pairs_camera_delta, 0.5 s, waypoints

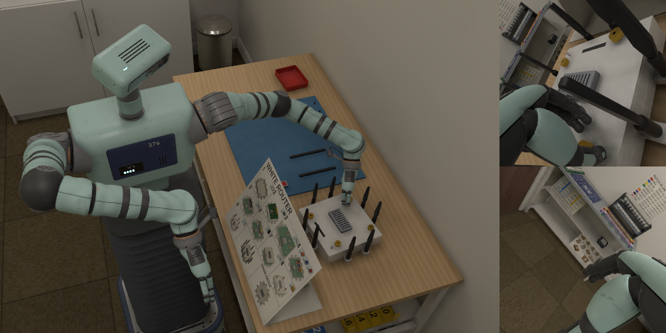R -112 276 1169, -2 67 74, 38 69 -61, 81, tips 13 -10 103, 18 89 104, 3 90 105. L 335 111 1712, 7 68 73, 14 -73 67, 29, tips 13 -19 104, 18 -61 105, 3 -60 105. Base. Camera 1405, 2 -67 -74

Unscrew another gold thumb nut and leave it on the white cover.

R: position x=+1 y=+0 z=+0 rotation rx=+0.0 ry=-0.1 rz=+0.0 | L: position x=+29 y=-10 z=+10 rotation rx=+0.0 ry=-0.1 rz=+0.1 grip=+1 thumb thumb_x=+0 thumb_y=+0 thumb_z=+1 index index_x=+0 index_y=+0 index_z=+0 middle middle_x=+0 middle_y=+0 middle_z=+0 | base forward=+0 left=+0 turn_left=+0.0
